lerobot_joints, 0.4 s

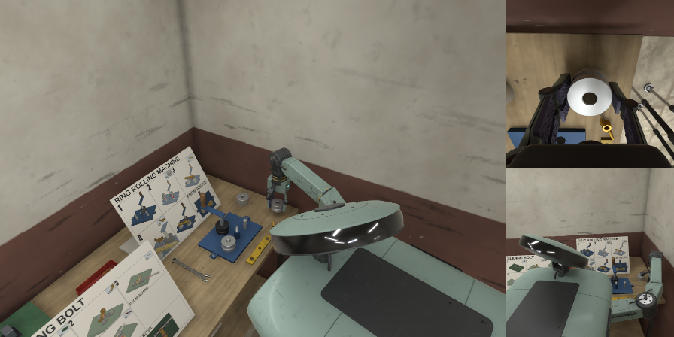R joints 90 103 -82 80 -79 100 -110, 607 -436 894, 0 0 -100, -98 -20 0, 54. Torso joints 571. Base. Camera -46 448 1843, 55 -61 -57, -74 -67 0
{"j1.pos": 89.8, "j2.pos": 102.5, "j3.pos": -82.1, "j4.pos": 79.8, "j5.pos": -79.0, "j6.pos": 99.7, "j7.pos": -109.9, "grip.pos": 45, "t1.pos": 570.9, "forward.pos": 0.0, "left.pos": 0.0, "turn_left.pos": 0.0}

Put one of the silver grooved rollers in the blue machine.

{"j1.pos": 88.5, "j2.pos": 107.4, "j3.pos": -78.4, "j4.pos": 78.2, "j5.pos": -75.0, "j6.pos": 104.3, "j7.pos": -108.3, "grip.pos": 37, "t1.pos": 571.2, "forward.pos": -0.1, "left.pos": 0.0, "turn_left.pos": 0.0}
